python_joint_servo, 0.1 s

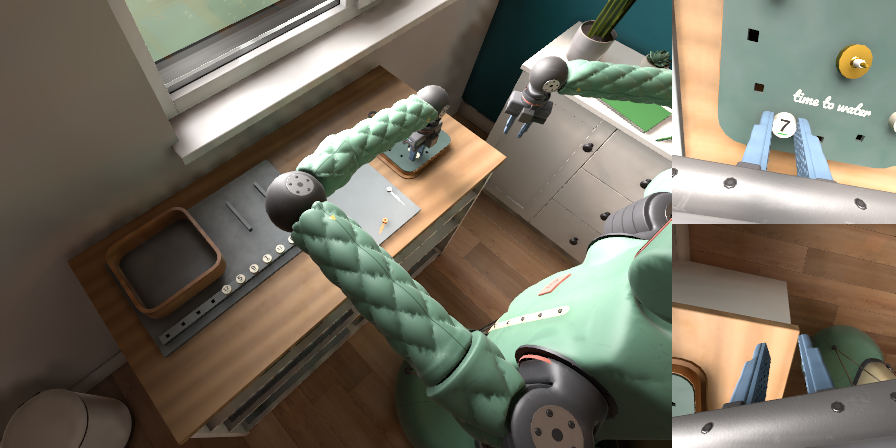R joints 100 98 -99 136 -90 92 108, 455 -512 90, 0 0 -100, -94 -34 0, 30. L joints 96 2 -101 96 -85 78 87, 632 -273 40, 0 0 -100, -10 -99 0, 23. Torso joints 527. Base. Camera 303 452 968, 32 -36 -88, -73 -69 1
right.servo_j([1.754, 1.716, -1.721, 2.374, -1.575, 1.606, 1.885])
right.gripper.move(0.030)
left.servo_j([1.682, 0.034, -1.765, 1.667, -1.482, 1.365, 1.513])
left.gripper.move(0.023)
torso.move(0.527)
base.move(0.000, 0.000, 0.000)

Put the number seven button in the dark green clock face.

left.servo_j([1.682, 0.034, -1.764, 1.666, -1.481, 1.366, 1.511])
left.gripper.move(0.033)
